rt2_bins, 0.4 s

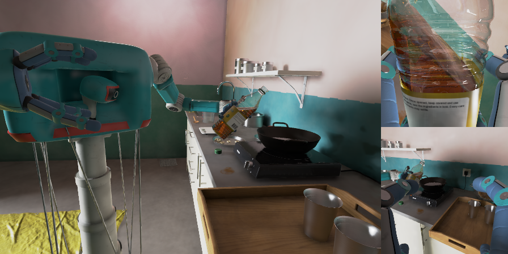R 455 -47 360, 6 100 0, 71 -4 -70, 118, tips 0 -49 122, 53 0 123, 0 83 118, -83 0 118. L 265 536 217, 81 -58 -5, 1 -6 100, 101, tips 0 55 124, 61 0 124, 0 -60 124, -55 0 124. Camera 809 -103 367, -78 58 -24, 59 81 2

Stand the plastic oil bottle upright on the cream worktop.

0 128 128 128 128 128 128 15 128 128 128 128 128 128 128 128 128 128 128 128 129 105 122 172 96 128 82 128 128 128 128 128 128 128 128 128 128 128 128
